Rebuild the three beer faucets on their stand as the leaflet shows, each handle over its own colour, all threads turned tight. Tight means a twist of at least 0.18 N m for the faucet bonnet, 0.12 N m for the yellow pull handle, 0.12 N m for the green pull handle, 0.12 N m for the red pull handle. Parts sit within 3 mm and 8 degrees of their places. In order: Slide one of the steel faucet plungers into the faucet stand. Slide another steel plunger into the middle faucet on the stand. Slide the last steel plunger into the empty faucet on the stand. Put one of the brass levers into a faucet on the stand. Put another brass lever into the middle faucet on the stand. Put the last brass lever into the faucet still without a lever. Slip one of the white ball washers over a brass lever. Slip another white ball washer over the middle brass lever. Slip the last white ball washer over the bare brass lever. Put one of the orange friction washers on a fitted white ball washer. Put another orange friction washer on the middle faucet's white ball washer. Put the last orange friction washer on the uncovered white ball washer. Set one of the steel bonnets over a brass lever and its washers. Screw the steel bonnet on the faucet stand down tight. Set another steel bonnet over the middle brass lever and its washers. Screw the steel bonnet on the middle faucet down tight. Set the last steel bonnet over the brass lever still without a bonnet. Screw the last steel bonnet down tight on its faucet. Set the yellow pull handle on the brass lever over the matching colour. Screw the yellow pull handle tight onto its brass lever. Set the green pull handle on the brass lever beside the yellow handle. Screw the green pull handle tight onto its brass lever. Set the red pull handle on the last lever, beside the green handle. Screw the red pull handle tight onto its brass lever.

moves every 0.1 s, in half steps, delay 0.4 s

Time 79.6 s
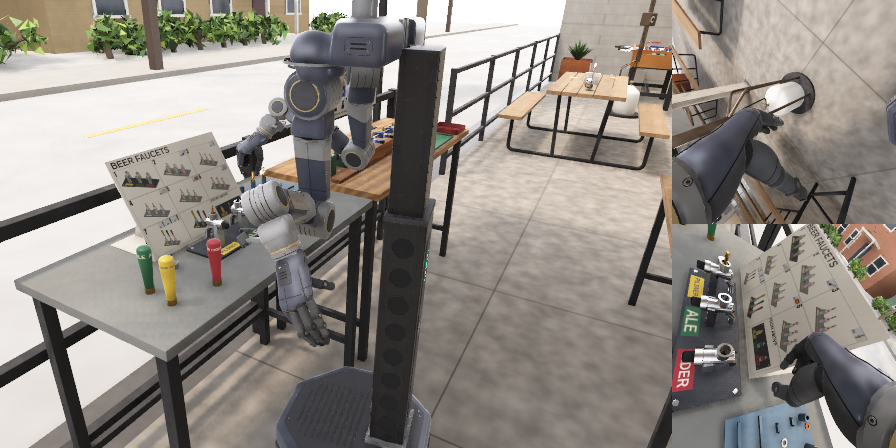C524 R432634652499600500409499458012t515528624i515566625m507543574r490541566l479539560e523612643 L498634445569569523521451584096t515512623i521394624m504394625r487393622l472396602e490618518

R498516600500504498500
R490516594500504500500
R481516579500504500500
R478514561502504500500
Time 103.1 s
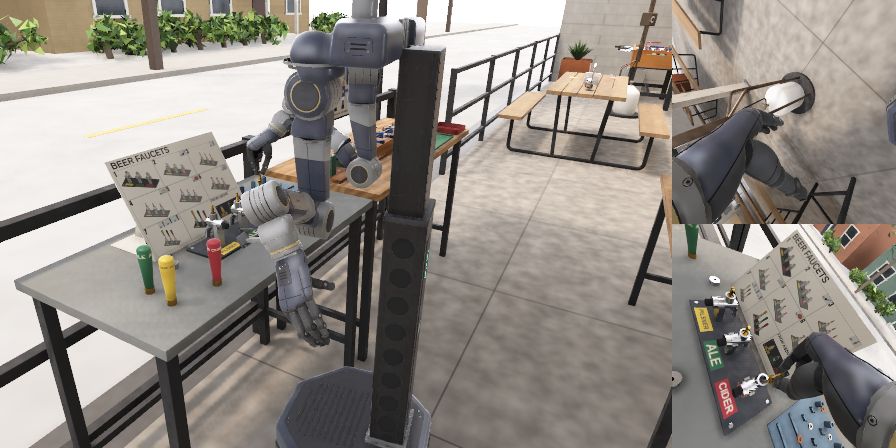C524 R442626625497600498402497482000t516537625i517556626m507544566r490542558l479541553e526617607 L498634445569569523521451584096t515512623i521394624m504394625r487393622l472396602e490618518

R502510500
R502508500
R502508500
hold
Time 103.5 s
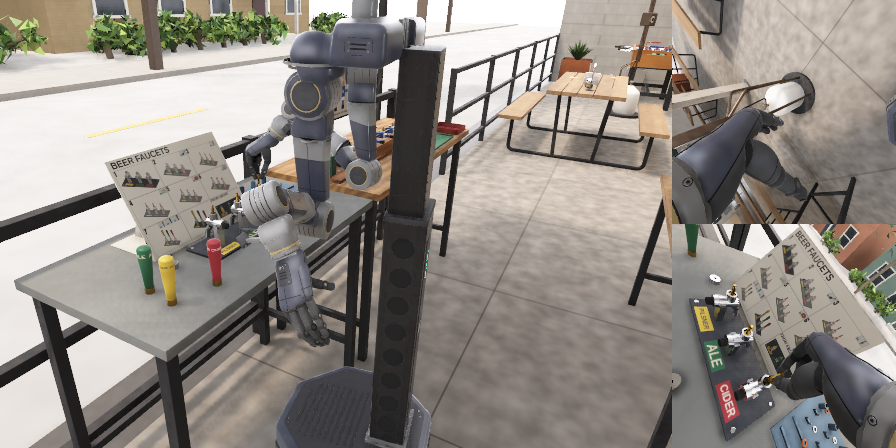C524 R441629625497600498402497482000t516537625i517556626m507544566r490542558l479541553e525617600 L498634445569569523521451584096t515512623i521394624m504394625r487393622l472396602e490618518

hold
hold
hold
R504504500
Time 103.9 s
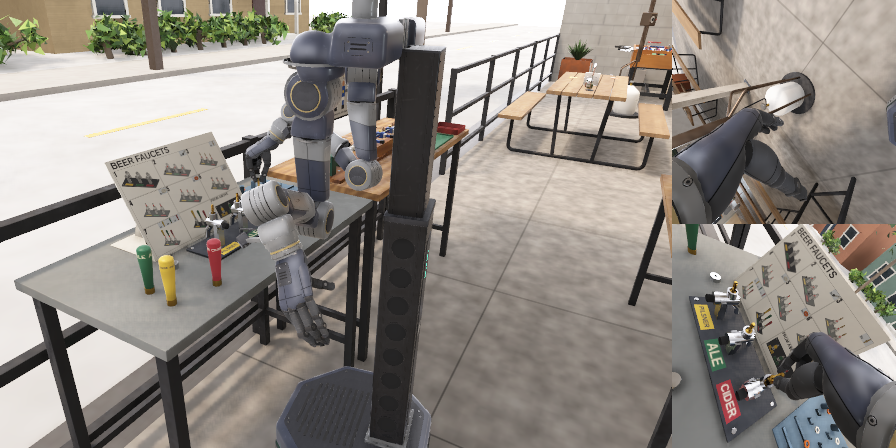C524 R441631625497600498402497482000t516537625i517556626m507544566r490542558l479541553e525616597 L498634445569569523521451584096t515512623i521394624m504394625r487393622l472396602e490618518

R504508500
R502510500
R502508502
R502506500
R502502500
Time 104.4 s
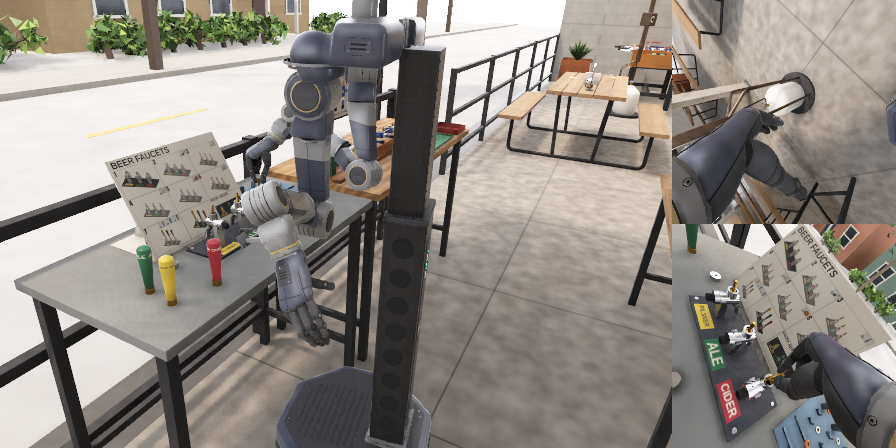C524 R441632625497600498402497482000t516537625i517556626m507544566r490542558l479541553e525616596 L498634445569569523521451584096t515512623i521394624m504394625r487393622l472396602e490618518

hold
hold
R502502500
R502506500
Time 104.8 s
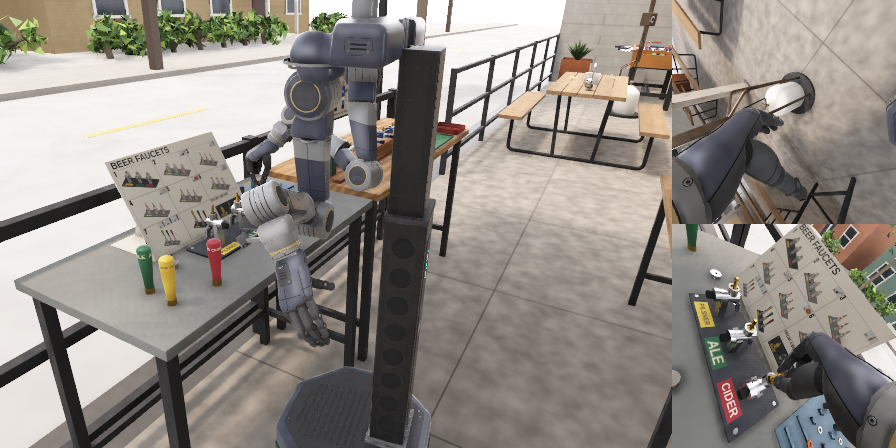C524 R441634625497600498402497482000t516537625i517556626m507544566r490542558l479541553e525615594 L498634445569569523521451584096t515512623i521394624m504394625r487393622l472396602e490618518

R502506500
R502504500
hold
R502500502
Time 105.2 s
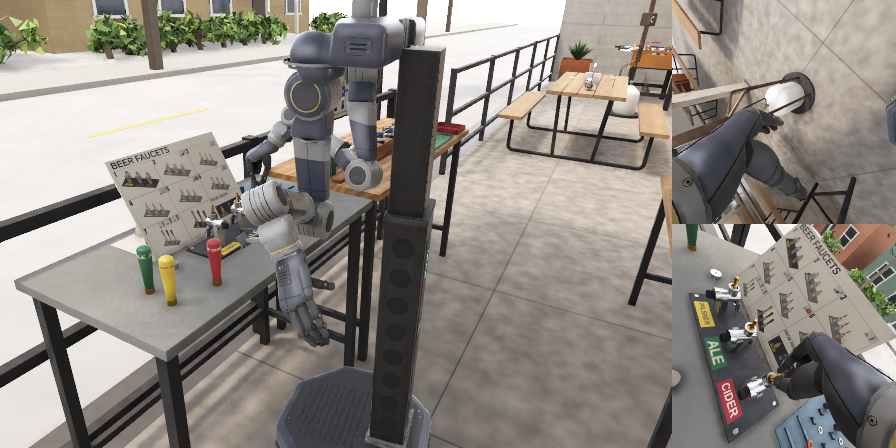C524 R441634625497600498402497482000t516537625i517556626m507544566r490542558l479541553e525615594 L498634445569569523521451584096t515512623i521394624m504394625r487393622l472396602e490618518

hold
hold
hold
Rt501503499i500497499r500500501
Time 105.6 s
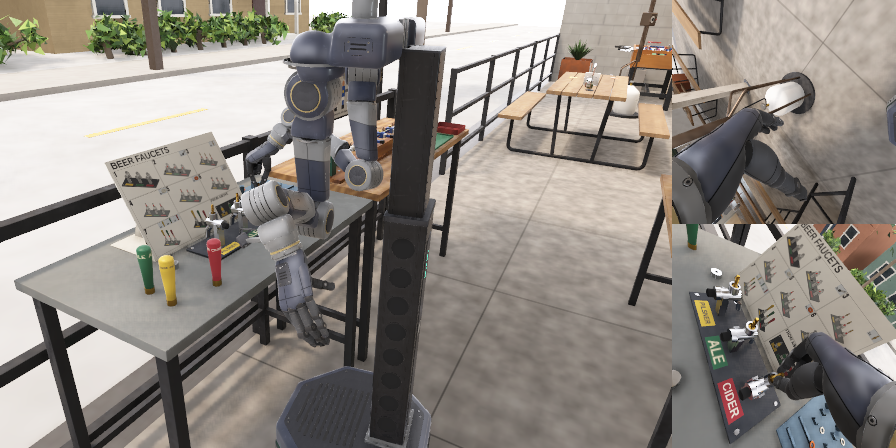C524 R441635625497600498402497482000t516537625i517556626m507544566r490542558l479541553e525615593 L498634445569569523521451584096t515512623i521394624m504394625r487393622l472396602e490618518

Rt500501500i500499500r500500501
Rt500499500i500501500r500500499
Rt500497500i500502500r500500499
Rt500496500i500504500
Rt500495500i499506500m500500501r500500501l500500501
Rt500497500m500500502r500500502l500500503
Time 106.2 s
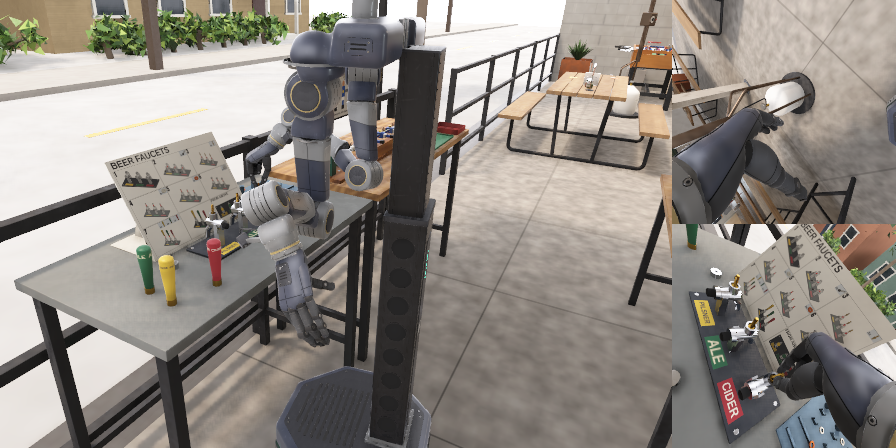C524 R441635625497600498402497482000t516537625i516556626m507544566r490542559l479541553e525615593 L498634445569569523521451584096t515512623i521394624m504394625r487393622l472396602e490618518

Rt500499500i499502500
Rm500500502r500500502l500500503
Rm500500502r500500502
Ri500500499l500500502
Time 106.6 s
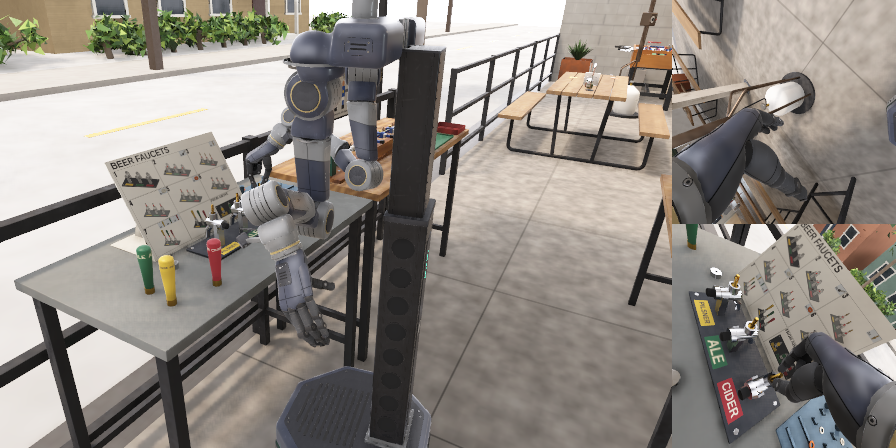C524 R441635625497600498402497482005t515532625i516561626m507544567r490542559l479541554e525615593 L498634445569569523521451584096t515512623i521394624m504394625r487393622l472396602e490618518

Rm499500502r500500502
Rm499500502r500500502
Rm500500502r500500502l500499501
Rm500500502r500500502
Ri500501501m500500502
Rt499492501i499510502
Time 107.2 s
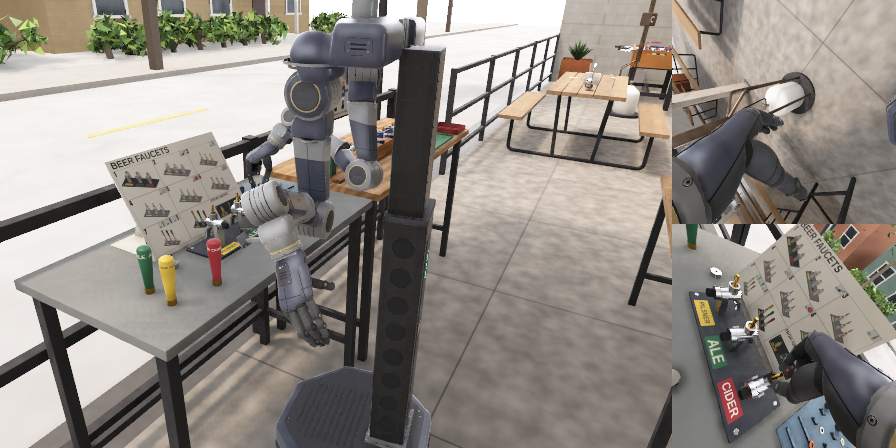C524 R441635625497600498402497482006t515532625i516562625m506544571r490541564l478540558e525615593 L498634445569569523521451584096t515512623i521394624m504394625r487393622l472396602e490618518

Rt499478502i499525502r500499500
Rt499465500i499534499m500500501r500499501
Rt500466497i500531496l501500501
Rt501477496i501519496
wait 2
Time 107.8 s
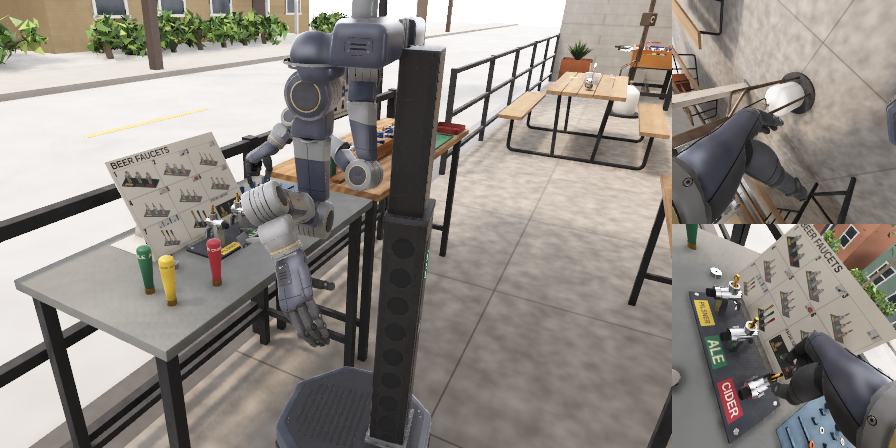C524 R441635625497600498402497482030t514517627i515580628m506544573r490541565l478540559e525615593 L498634445569569523521451584096t515512623i521394624m504394625r487393622l472396602e490618518

hold
hold
hold
hold
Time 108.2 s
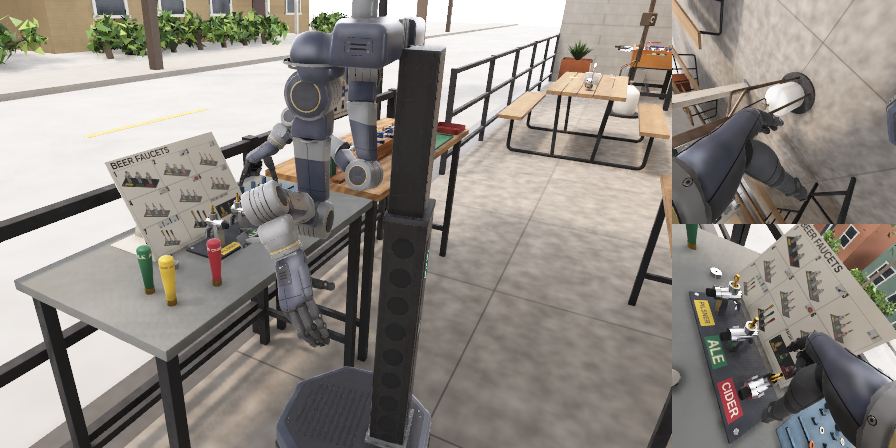C524 R441635625497600498402497482071t515488623i515606624m506544574r490540566l479540560e525615593 L498634445569569523521451584096t515512623i521394624m504394625r487393622l472396602e490618518

hold
R502480500t500504501i500495501
R502466504t500515501i500484501
R501476522498506500500t500516499i500483497
R497496544498512498500t500513495i500486491
R496518566500516498500t500511489i501487483
R493534582500520498500t501511485i501489487
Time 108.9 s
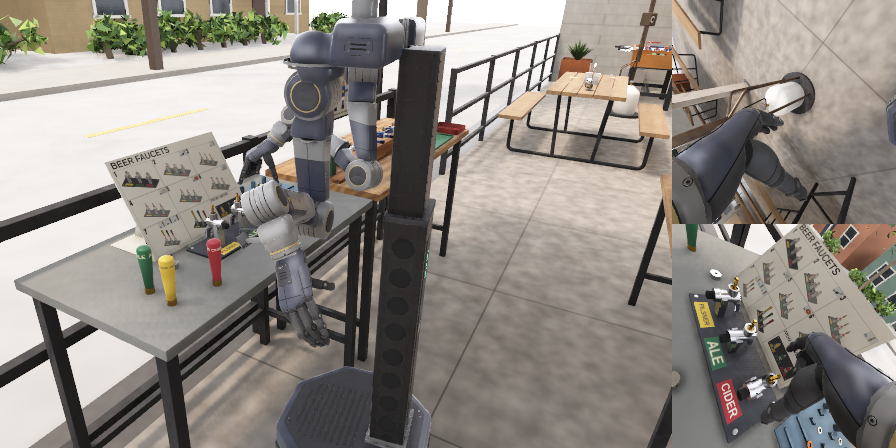C524 R441631625497600498402497482062t515493624i515598625m506544574r490540566l479540560e525616598 L498634445569569523521450584096t515512623i521394624m504394625r487393622l472396602e490618518

R493542588500522498500t501511488i501490493
R492548590500522498500t501512493i501490499
R492550590502524498500t500510498i500495500e509496553
R493552588502524498500t501510499i501495500
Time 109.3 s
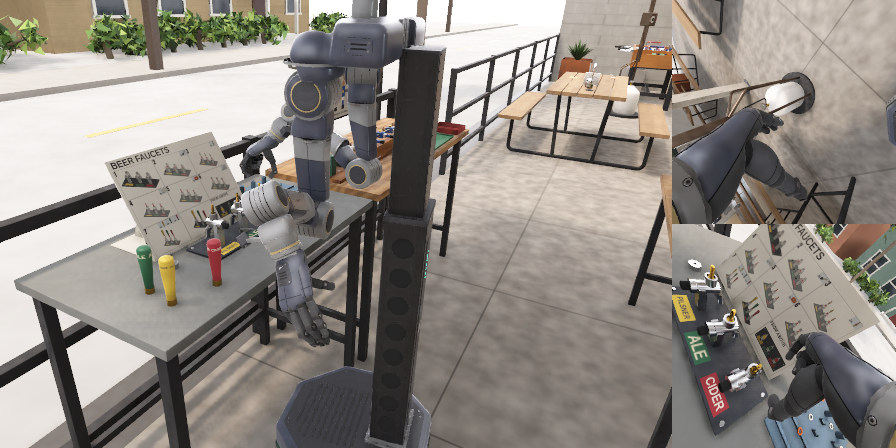C524 R440634638499600498400499494033t516512614i516577609m506544574r490540566l479540560e526618610 L498634445569569523521451584096t515512623i521394624m504394625r487393622l472396602e490618518

R493554588502522500500t499499499i500499499
R491554582500522500500t500497499i501496498m500500498r500500498l500500498
R494550572502520498500t500499500i500497500m500500501r499500500l500499500
R494544560502518498500t501503500m500500501
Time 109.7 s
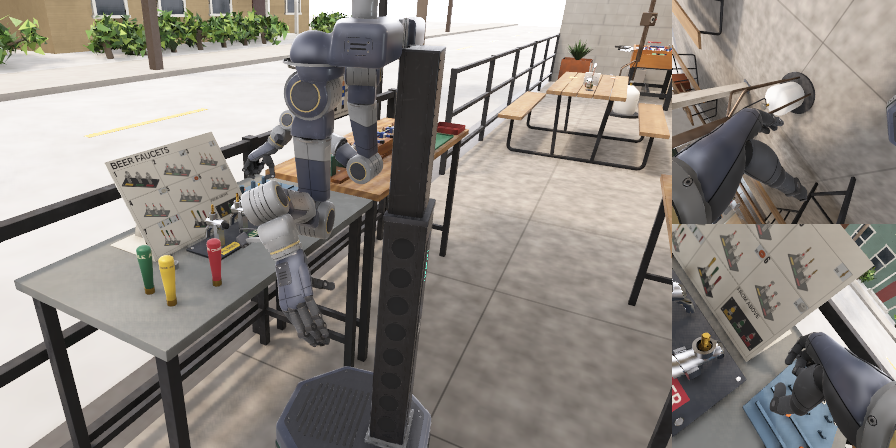C524 R438646659501600498401501512016t517525607i517569608m506544574r490540566l479540560e527617623 L498634445569569523521451584096t515512623i521394624m504394625r487393622l472396602e491618518

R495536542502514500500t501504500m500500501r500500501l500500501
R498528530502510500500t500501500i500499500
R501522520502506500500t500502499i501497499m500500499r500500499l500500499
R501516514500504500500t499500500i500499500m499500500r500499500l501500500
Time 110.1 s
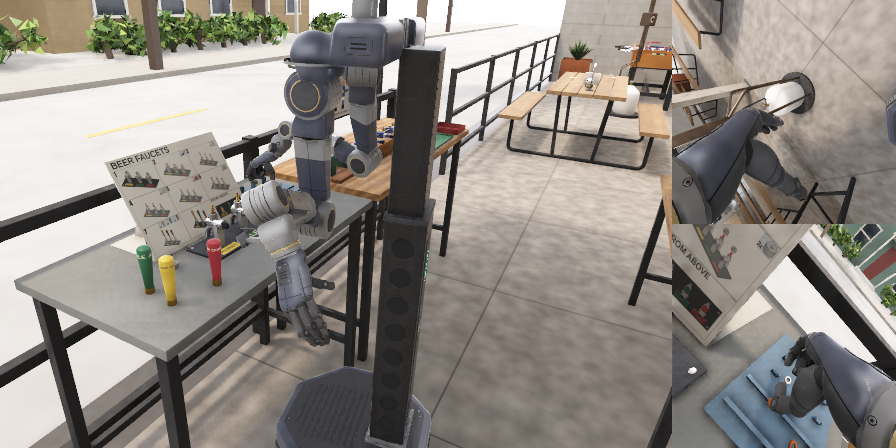C524 R436657675502600498404503527014t517525606i517565608m506543574r490540566l479539559e527615633 L498634445569569523521451584096t515512623i521394624m504394625r487393622l472396602e491618518

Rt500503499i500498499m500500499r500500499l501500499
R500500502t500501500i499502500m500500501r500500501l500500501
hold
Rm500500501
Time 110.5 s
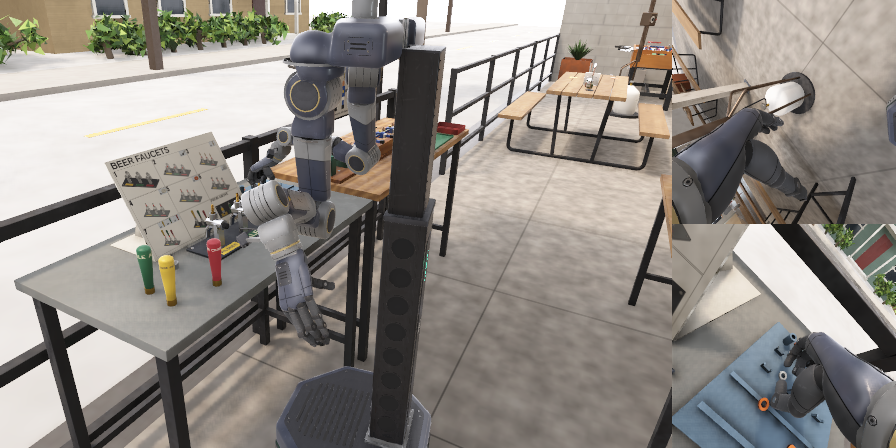C524 R435663680503600498405503532011t517527606i518563607m506543574r490540566l479539559e526614636 L498634445568569523521451584096t515512623i521394624m504394625r487393622l472396602e491618518

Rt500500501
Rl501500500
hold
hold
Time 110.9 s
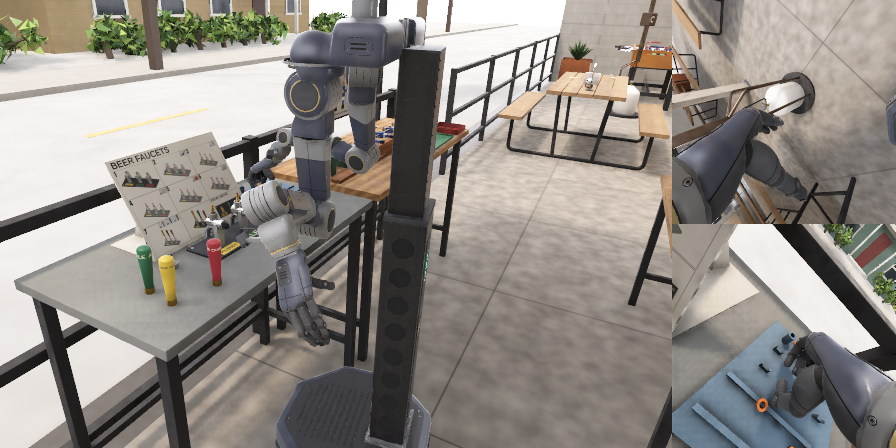C524 R435663681503600498405503532010t517529606i517565607m506543574r490540566l478539560e526614636 L498634445568569523521451584096t515512623i521394624m504394625r487393622l472396602e491618518

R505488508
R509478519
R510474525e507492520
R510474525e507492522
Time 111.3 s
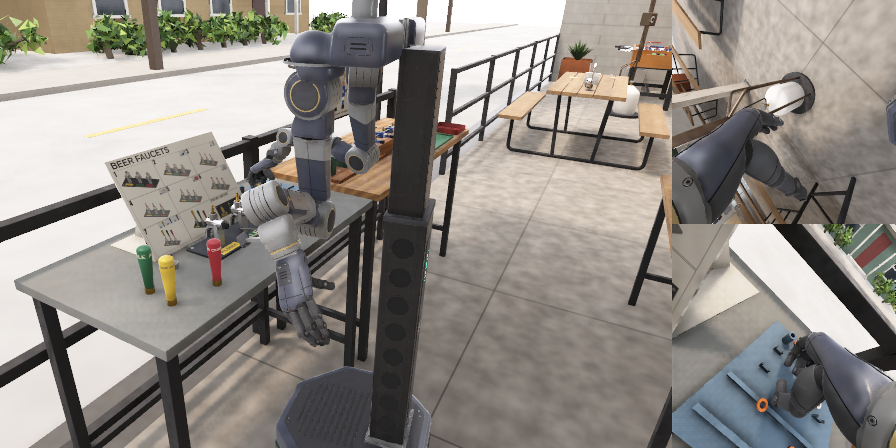C524 R435663681503600498405503532011t517529607i517565607m506543574r490540567l479539560e526614636 L498634445569569523521451584096t515512623i521394624m504394625r487393622l472396602e491618518

R509476521e503494516
R507480516e501494512
R505484512e501496510
R505488510e501496510 Le502500500
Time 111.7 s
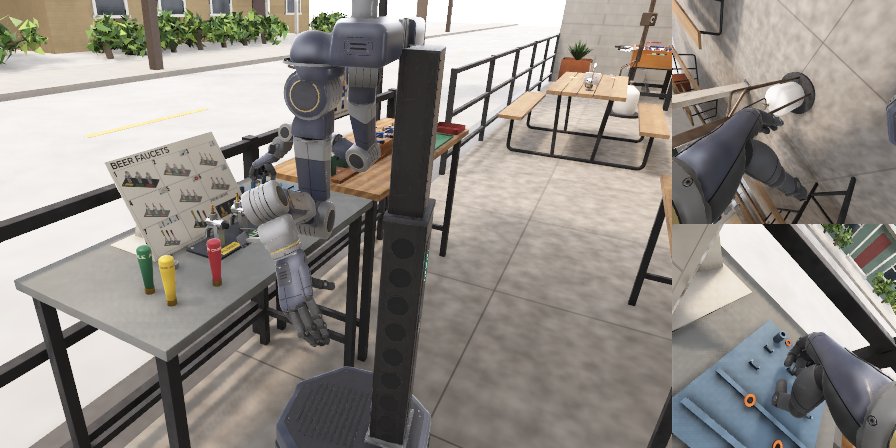C524 R437658685503600498405503532011t517529607i517565607m506543574r490540567l479539560e527613640 L498634445569569523521451584096t515512623i521394624m504394625r487393622l472396602e490618518

R504492504e502498506
Re502500502 Le498500500
hold
hold
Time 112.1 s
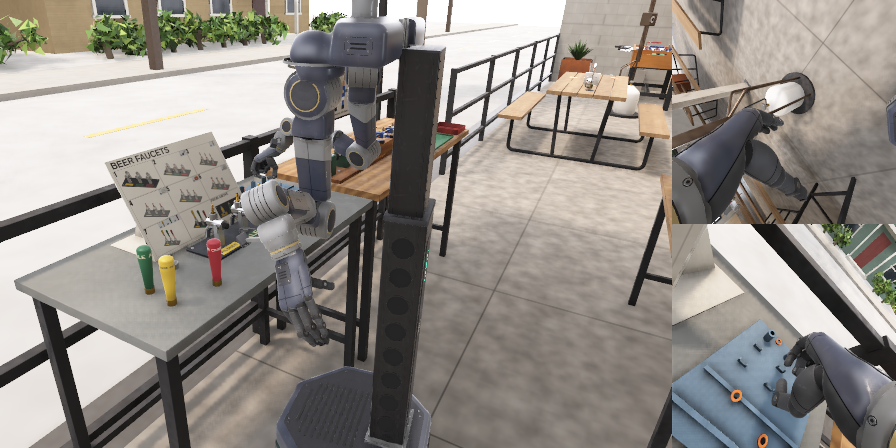C524 R438654689503600498405503532011t517529607i517565607m506543574r490540567l479539560e527612642 L498634445569569523521451584096t515512623i521394624m504394625r487393622l472396602e491618518

hold
hold
R506494506504488502500
R511492513506474502500
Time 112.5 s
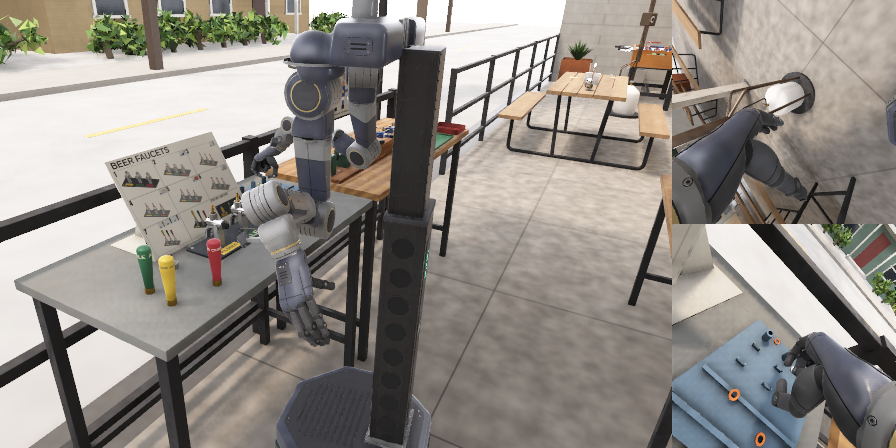C524 R438654689503600498405503532011t517529607i517565607m506543574r490540567l479539560e527612643 L498634445569569523521451584096t515512623i521394624m504394625r487393622l472396602e490618518

R513494517506468502500
R511498517506466502500
R513502517508466500500
R513502517508468500500
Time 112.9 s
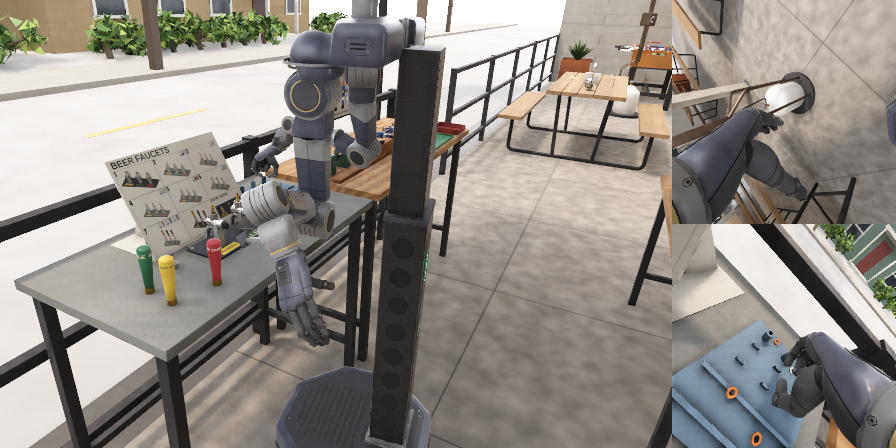C524 R439653690502600501403501523011t517529607i517565607m506543574r490540567l479539560e528611644 L498634445568569523521451584096t515512623i521394624m504394625r487393622l472396602e490618518

R511504515506468502500
R511508513506468502500
R513508513506468502500
R513508515506468502500
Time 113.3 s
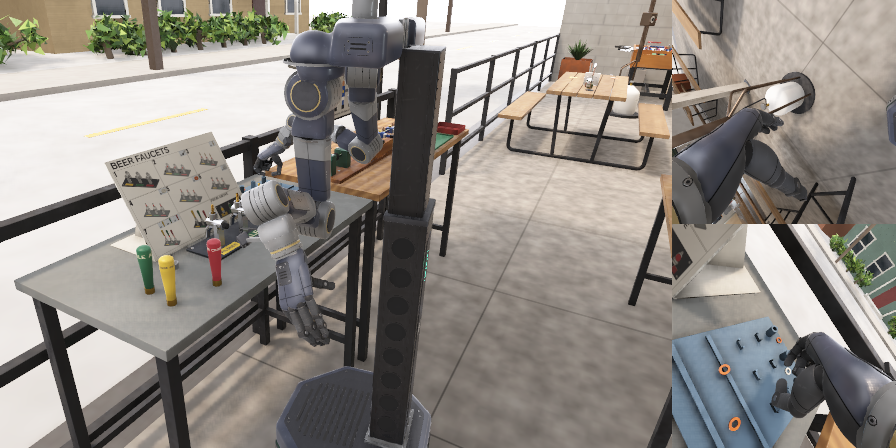C524 R441654695500600507400500497011t517529607i517565607m506543574r490540567l479539560e529608650 L498634445569569523521451584096t515512623i521394624m504394625r487393622l472396602e490618518

R511510515506468502500e498480528
R511512513508468500500
R511512511508468500500
R509514511506468502500
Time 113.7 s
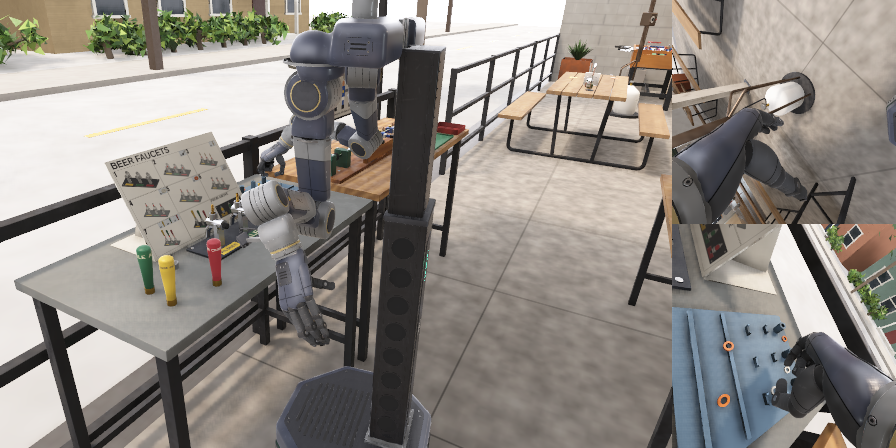C524 R443656698496599511404499473011t517529607i517565607m506543574r490540567l479539560e528605654 L498634445568569523521451584096t515512623i521394624m504394625r487393622l472396602e490618518

R509514513506468502500
R509514511506466502500
R509514509506468500500
R508514506506472500500
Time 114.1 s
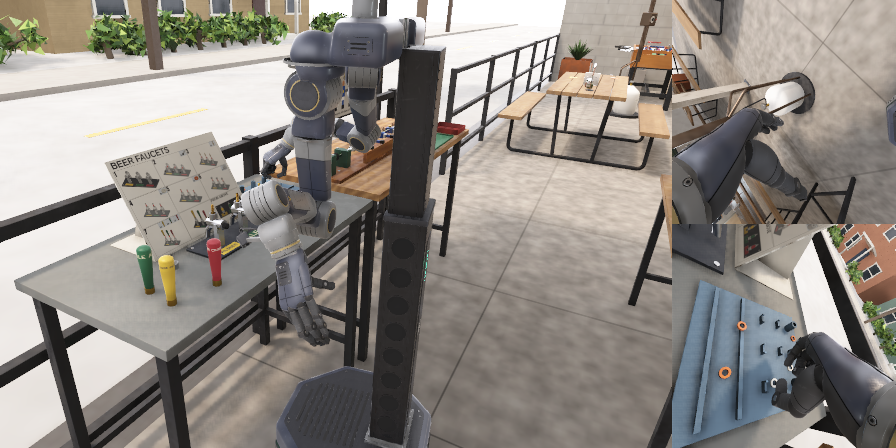C524 R445659701492599514413500450011t517529607i517565607m506543574r490540567l479539560e527601660 L498634445568569523521451584096t515512623i521394624m504394625r487393622l472396602e491617518

R506508504504482502500
hold
hold
hold
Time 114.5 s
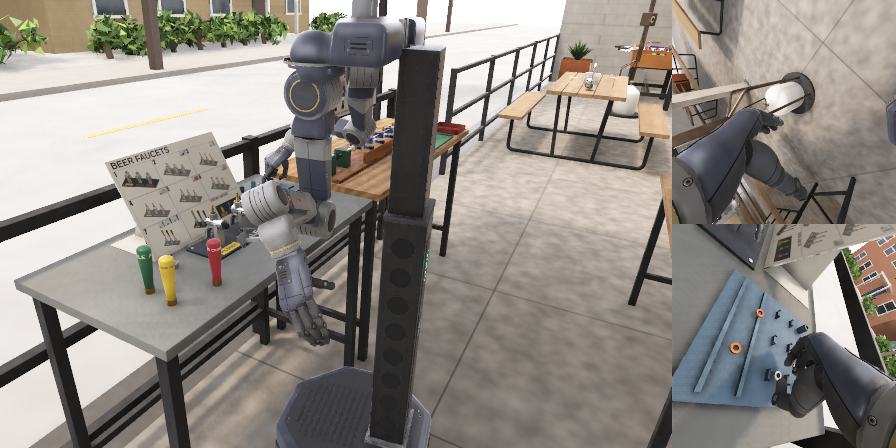C524 R446662704487598516428502431011t517529607i517565607m506543574r490540567l479539560e523598664 L498634445568569523521451584096t515512623i521394624m504394625r487393622l472396602e491617518

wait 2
R496506500
R490512499502498498500
R488514499
R490514501
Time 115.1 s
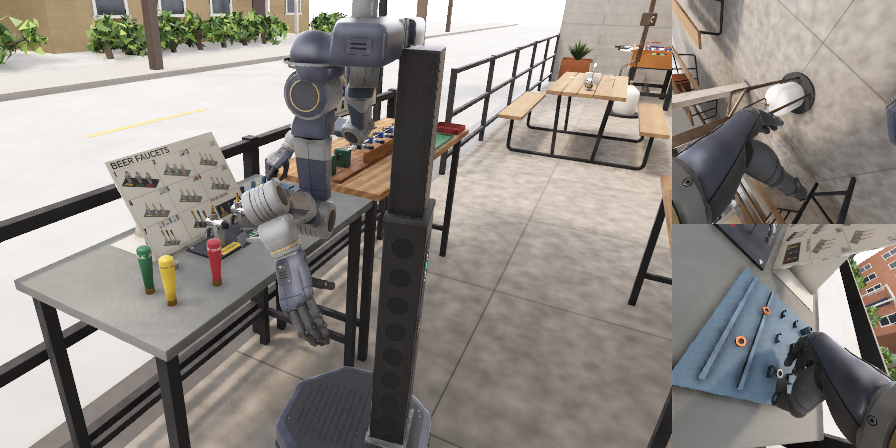C524 R447663704486598516430502429011t517529607i517565607m506543574r490540567l479539560e522598664 L498634445568569523521451584096t515512623i521394624m504394625r487393622l472396602e491617518

R494510502
R500508500500500500500
R502506498
R502504498
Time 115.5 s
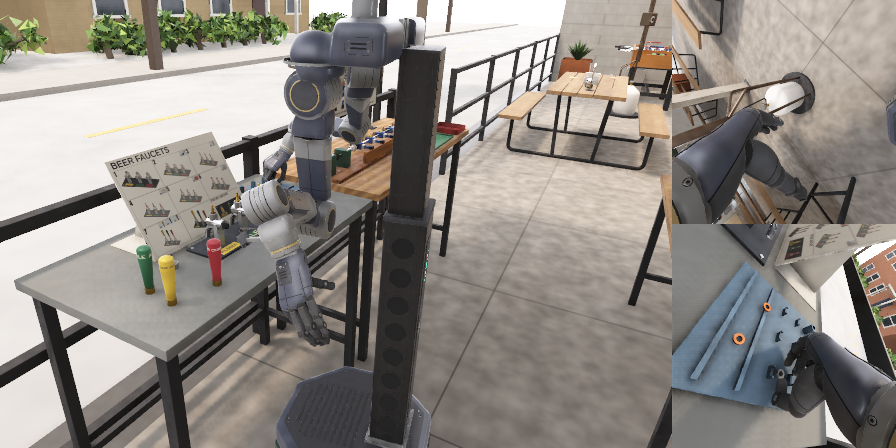C524 R444666704487598517431503428011t517529607i517565607m506543574r490540567l479539560e519597665 L498634445569569523521451584096t515512623i521394624m504394625r487393622l472396602e491617518

R500502498
hold
Ri500500501
R502500498
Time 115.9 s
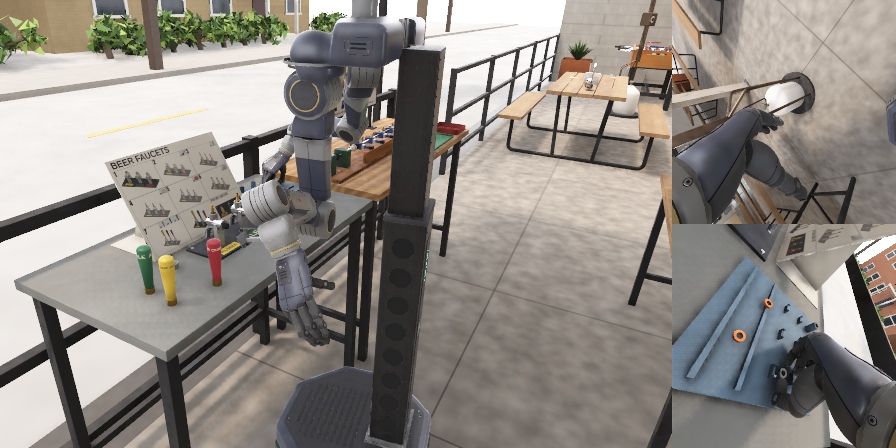C524 R444668704487598517431503428011t517529607i517565607m506543574r490540567l479539560e517597665 L498634445568569523521451584096t515512623i521394624m504394625r487393622l472396602e491617518

hold
hold
Rt500505500i500495501
hold
hold
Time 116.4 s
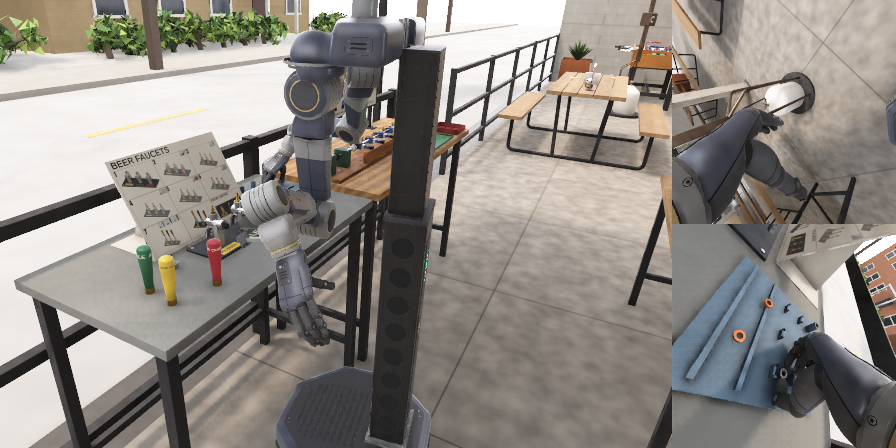C524 R444668704487598517431503428010t517529607i518565607m506543574r490540567l479539560e517597665 L498634445568569523521451584096t515512623i521394624m504394625r487393622l472396602e491617518

Ri501494500
Rt501501500
Rt501502500i501494500
Rt500499499i500498499r500500499
Rt500502498i500497498m500500498r500500498l500500498
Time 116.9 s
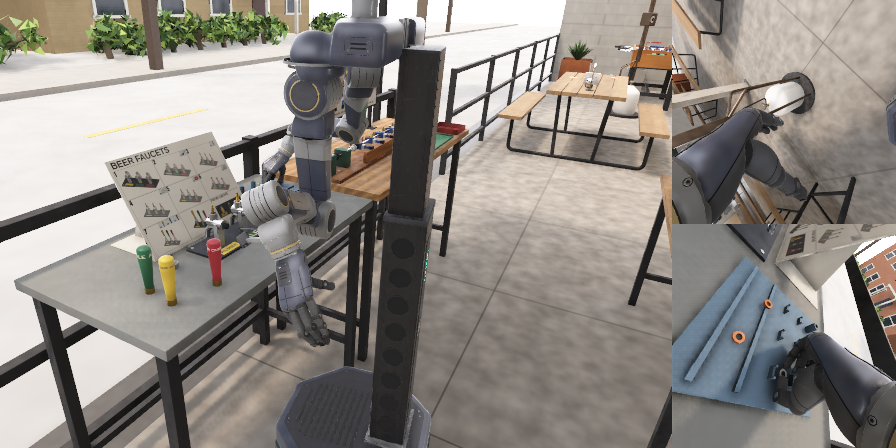C524 R443668704487598517431503428004t517533607i518561608m506543574r490540567l479539560e517597665 L498634445568569523521451584096t515512623i521394624m504394625r487393622l472396602e491617518

Ri500496497m500500497r500500497l500500497
Rt501504498i501496498m500500497r500500497
Rm500500497r500500497l501500497
R502500500i501495498m500500497r500500497
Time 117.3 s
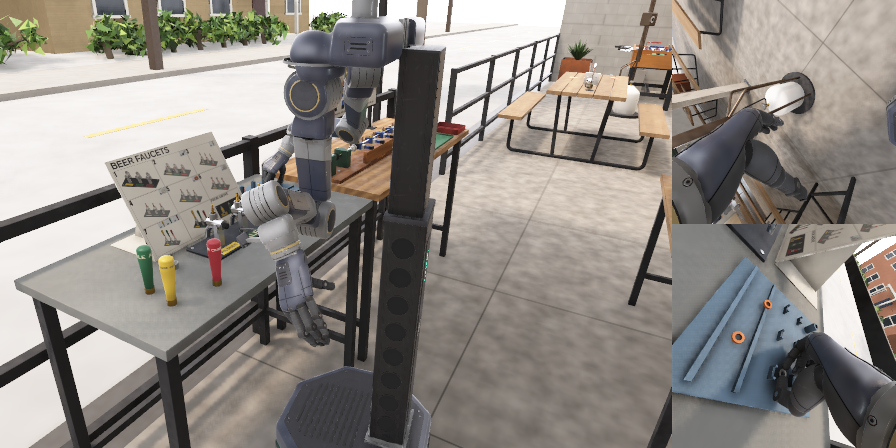C524 R443668704487598517431503428003t517533607i518558608m506543574r490540566l479539560e517597665 L498634445568569523521451584096t515512623i521394624m504394625r487393622l472396602e491617518

Rm500500497r500500497l501501498
R502498500t500503498m500500497r500500497l500500498
R502494500
R502490500m500500497r500501498l500501498
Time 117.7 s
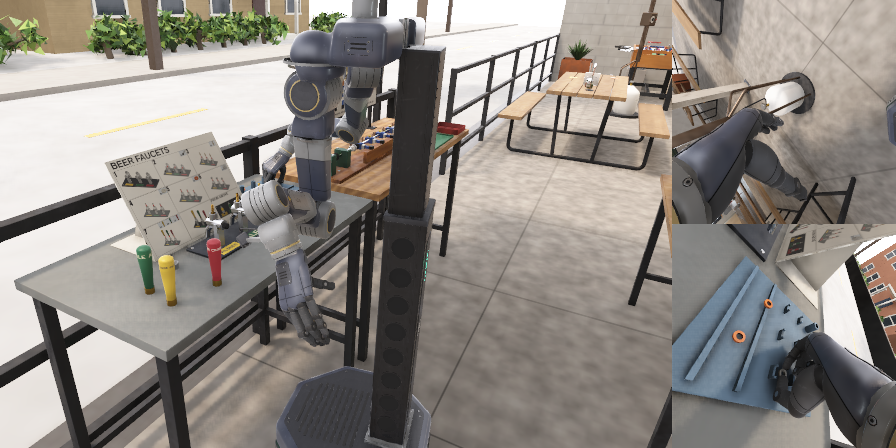C524 R443668704487598517431503428002t518533606i518559608m506543570r490540562l479539556e517597665 L498634445568569523521451584096t515512623i521394624m504394625r487393622l472396602e491617518

R502484498
R502480496
R500478494m500501499r500501499l500501499
R499478486
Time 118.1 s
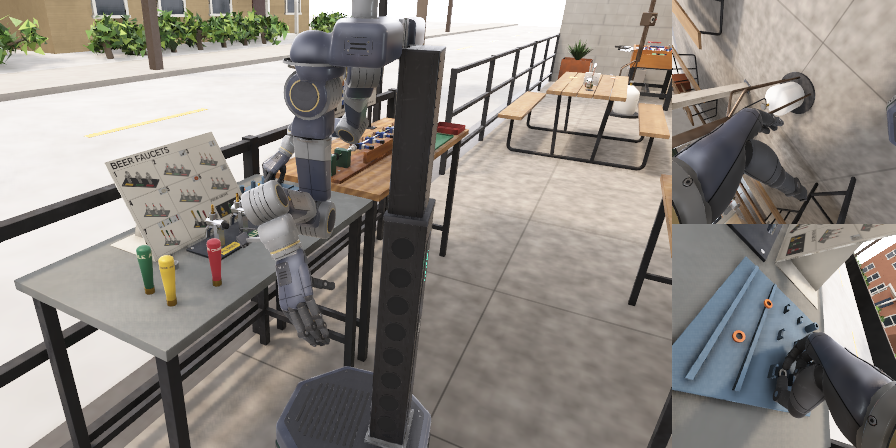C524 R444667704487598517431503428002t518533606i518558608m506543567r490540559l479539554e518597665 L498634445569569523521451584096t515512623i521394624m504394625r487393622l472396602e491617518

R496480476
R492482463
R491478449
R488474439
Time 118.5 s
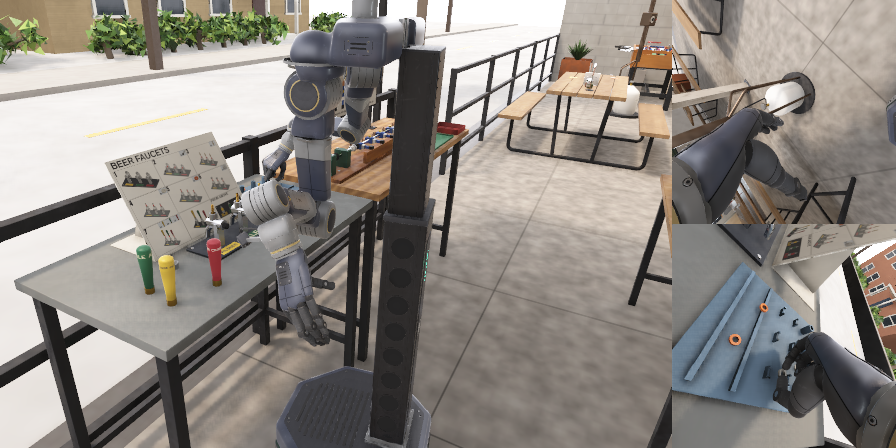C524 R443663704487598517431503428003t518533606i518558608m506544565r490541558l479541552e520597665 L498634445568569523521451584096t515512623i521394624m504394625r487393622l472396602e491617518

R484472429e520520475
R485470425e518518475 Le496500502
R485472423e512518471
R485474421e508518470 Le496500502
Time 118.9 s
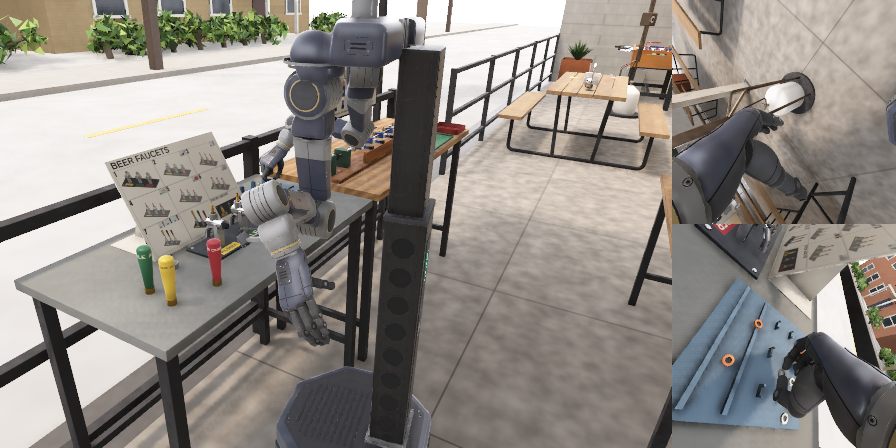C524 R441658695487598517431503428003t518533606i518558608m506544564r490541558l478541552e524601660 L498634445568569523521451584096t515512623i521394624m504394625r487393622l472396602e491617518

R485474423
R485474423
R483474421
R483476421498500500500
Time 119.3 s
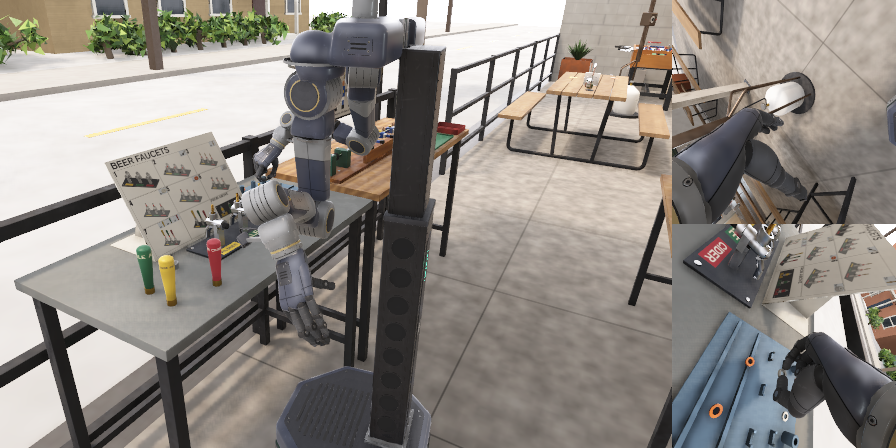C524 R438652678487598517431503428003t518533606i518558608m506544564r490541558l478541552e527606654 L498634445568569523521451584096t515512623i521394624m504394625r487393622l472396602e490617519

R483476421
R485476421
R485478421e493508486
R485480421e491506489
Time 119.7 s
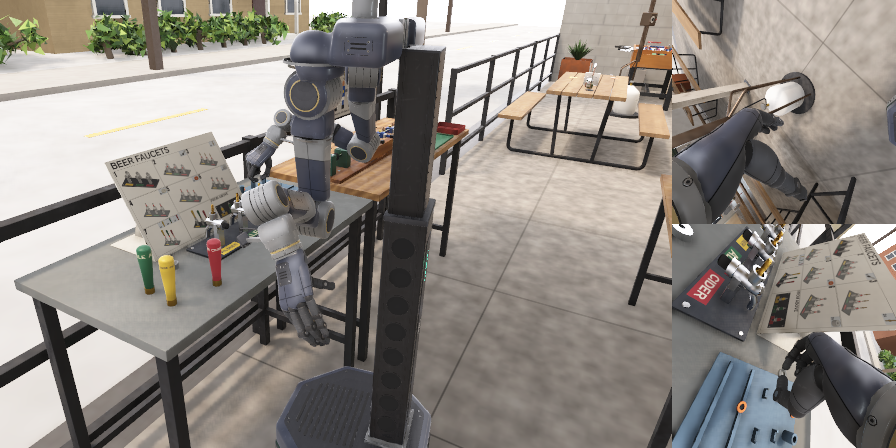C524 R434647661487598517430503428003t518533606i518558608m506544564r490541558l478541552e526609648 L498634445568569523521451584096t515512623i521394624m504394625r487393622l472396602e490617518

R485478421e485504489
R483480419e481504491
R483482421e478502495
R485482421e476502499
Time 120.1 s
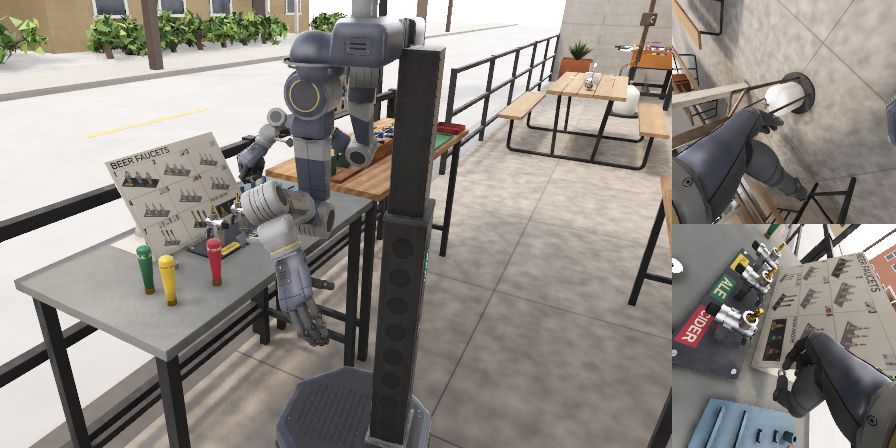C524 R430642643487598516430503428003t518533606i518558608m506544564r490541558l478541552e524611644 L498634445569569523521451584096t515512623i521394624m504394625r487393622l472396602e491618518

R485482421
R485482421t499503499r499501500
R483484421
R483484421
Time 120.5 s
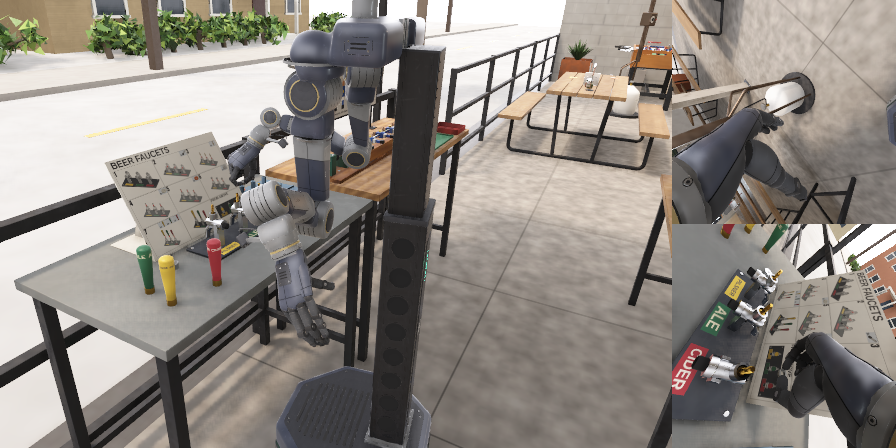C524 R426638625488598516431503428003t518533606i518558608m506544564r490541558l478541552e520612643 L497634445569569523521451584096t515512623i521394624m504394625r487393622l472396602e491617518

R483486419 Le492500503
R485490421
R485492423
R486494429
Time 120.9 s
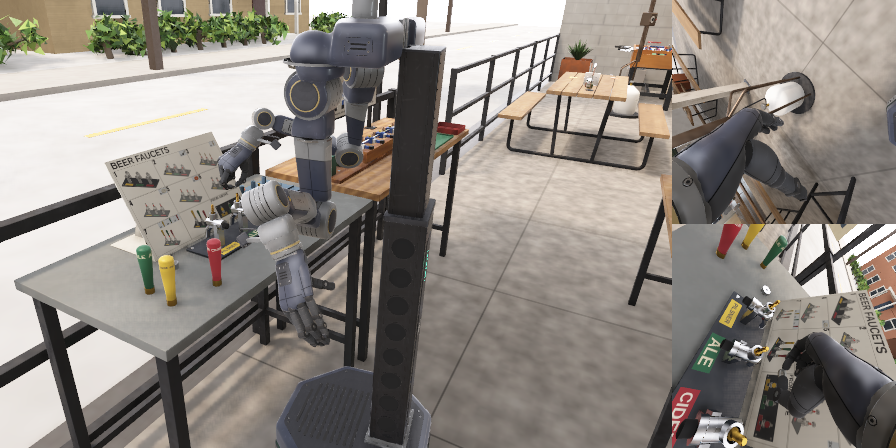C524 R422634607488598516431503428003t517533607i518558608m506544564r490542558l478541552e510611643 L498634445568569523521451584096t515512623i521394624m504394625r487393622l472396602e491618518

R490496437
R491498451
R494500464
R496500474
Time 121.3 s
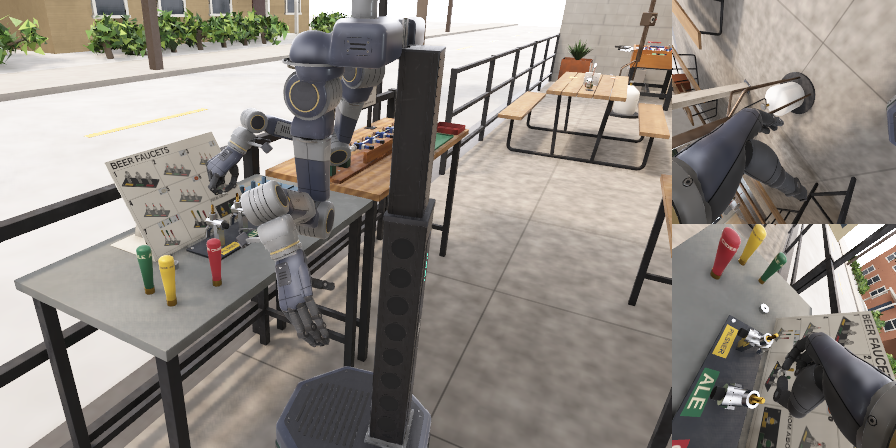C524 R418632590488598517431503428003t517533607i518558608m506544564r490542558l478541552e499608642 L497634445569569523521451584096t515512623i521394624m504394625r487393622l472396602e490618518

R497500480
R499500488e490494501
R502500496
hold
